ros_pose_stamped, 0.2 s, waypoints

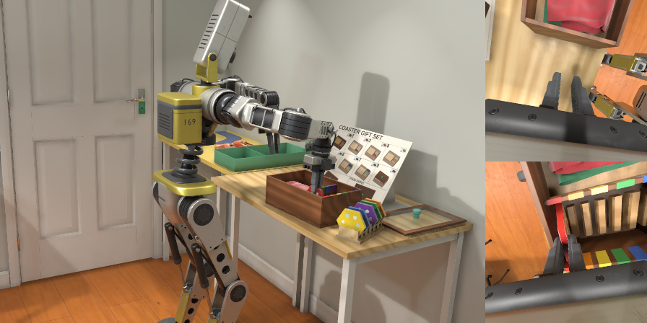R 286 -370 123, -7 0 -100, 100 6 -7, 9. L 338 -38 182, 0 -26 -97, -100 -6 1, 18. Base. Camera -922 -1793 686, 52 82 -25, 85 -53 4
right_pose: {position: {x: 0.2864, y: -0.3695, z: 0.1228}, orientation: {x: -0.686, y: -0.727, z: 0.026, w: 0.024}}
right_gripper: {position: 0.0091}
left_pose: {position: {x: 0.3382, y: -0.0378, z: 0.1825}, orientation: {x: 0.721, y: -0.681, z: 0.091, w: 0.093}}
left_gripper: {position: 0.0180}
base: {forward: 0.0000, left: 0.0000, turn_left: 0.000}

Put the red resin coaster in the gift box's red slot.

right_pose: {position: {x: 0.2867, y: -0.3696, z: 0.1026}, orientation: {x: -0.686, y: -0.727, z: 0.025, w: 0.023}}
right_gripper: {position: 0.0001}
left_pose: {position: {x: 0.3382, y: -0.0378, z: 0.1824}, orientation: {x: 0.721, y: -0.681, z: 0.091, w: 0.093}}
base: {forward: 0.0001, left: 0.0000, turn_left: 0.000}
